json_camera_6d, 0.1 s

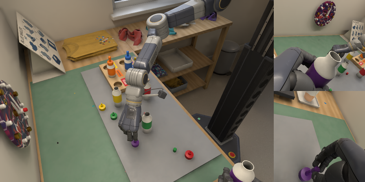R -9 177 741, 2 71 71, -24 69 -68, 5, tips 15 37 124, 23 58 125, 6 55 125, -10 43 56, -22 42 51. L 236 206 454, -10 -27 96, 99 -9 7, 19, tips 15 -27 124, 24 -59 125, 6 -63 124, -10 -43 56, -22 -42 51. Base. Camera 731, -1 -70 -71
{"right": {"position": [-0.009, 0.177, 0.741], "rotation": [0.972, 0.155, -0.179, -0.236, 0.692, -0.683], "gripper": 0.005, "thumb": [0.015, 0.037, 0.124], "index": [0.023, 0.058, 0.125], "middle": [0.006, 0.055, 0.125], "ring": [-0.010, 0.043, 0.056], "little": [-0.022, 0.042, 0.051]}, "left": {"position": [0.236, 0.206, 0.454], "rotation": [-0.071, -0.958, -0.276, 0.993, -0.094, 0.073], "gripper": 0.019, "thumb": [0.015, -0.027, 0.124], "index": [0.024, -0.059, 0.125], "middle": [0.006, -0.063, 0.124], "ring": [-0.010, -0.043, 0.056], "little": [-0.022, -0.042, 0.051]}, "base": [0.000, 0.000, 0.000]}

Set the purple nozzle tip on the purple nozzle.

{"right": {"position": [-0.009, 0.181, 0.746], "rotation": [0.972, 0.157, -0.176, -0.235, 0.682, -0.693], "gripper": 0.000, "thumb": [0.016, 0.046, 0.121], "index": [0.022, 0.053, 0.123], "middle": [0.006, 0.052, 0.123], "ring": [-0.010, 0.043, 0.055], "little": [-0.021, 0.041, 0.052]}, "left": {"position": [0.236, 0.206, 0.454], "rotation": [-0.071, -0.959, -0.276, 0.993, -0.094, 0.073], "gripper": 0.004, "thumb": [0.016, -0.038, 0.122], "index": [0.023, -0.054, 0.124], "middle": [0.006, -0.057, 0.122], "ring": [-0.010, -0.043, 0.056], "little": [-0.022, -0.041, 0.052]}, "base": [0.000, 0.000, 0.000]}
